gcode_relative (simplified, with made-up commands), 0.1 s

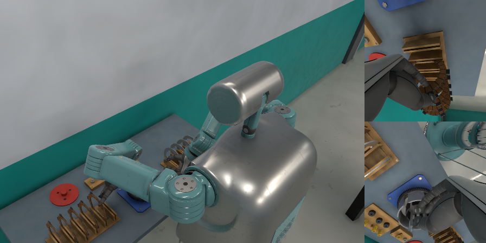R 372 -47 164, 86 30 -41, -46 12 -88, 18, tips 15 30 124, 21 64 126, 4 63 125. L 414 259 139, -37 91 -21, -50 0 86, 7, tips 15 -32 124, 15 -64 125, 6 -44 68. Base. Camera -261 653 1142, 50 -61 -62, -72 -69 9

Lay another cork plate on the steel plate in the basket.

T1 G91 G1 X1.8 Y-9.0 Z1.9 A1.3 B2.0 C-2.8 S18.4
T2 G91 G1 X-0.3 Y-1.0 Z15.0 A-2.1 B0.7 C-0.5 S0.0
T2 M100 (middle) 0.0 0.0 -1.4
